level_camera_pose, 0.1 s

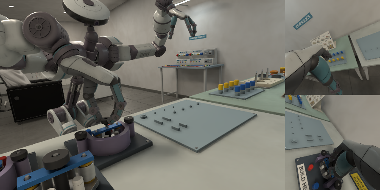R -111 152 435, 1 100 -2, 97 -1 -23, 19, tips 21 36 153, 34 74 154, 9 78 154. L 248 -106 1103, 0 100 0, -83 0 55, 119, tips 22 14 152, 30 -130 154, 6 -130 154. Camera 241, -2 23 97, 100 7 0
R472538359501600498597499477019t500500500i500500500m500500500 L562473526500600500417500555119t500500500i500500500m500500500

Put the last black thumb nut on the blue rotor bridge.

R472540359500600500595500470004t501511497i499493498m500495498
